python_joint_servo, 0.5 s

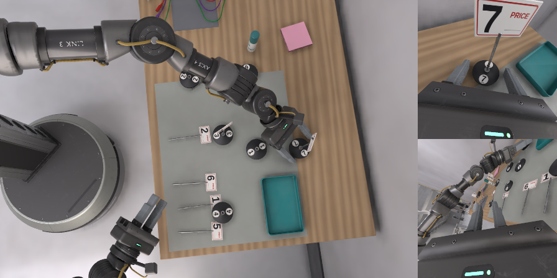R joints 64 -4 -78 61 -23 26 -77, 535 266 139, -12 99 -11, 64 -1 -77, 22. L joints 70 53 -100 43 -7 10 -85, 741 627 18, 82 0 -57, 0 -100 0, 76. Torso joints 737. Camera 623 359 1037, -10 12 -99, 78 63 0
right.servo_j([1.115, -0.073, -1.361, 1.063, -0.406, 0.458, -1.341])
right.gripper.move(0.022)
left.servo_j([1.217, 0.919, -1.738, 0.752, -0.124, 0.183, -1.490])
left.gripper.move(0.076)
torso.move(0.737)

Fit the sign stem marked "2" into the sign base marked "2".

right.servo_j([1.115, -0.074, -1.361, 1.061, -0.406, 0.460, -1.342])
left.servo_j([1.379, 1.186, -1.804, 1.165, -0.311, 0.015, -1.408])
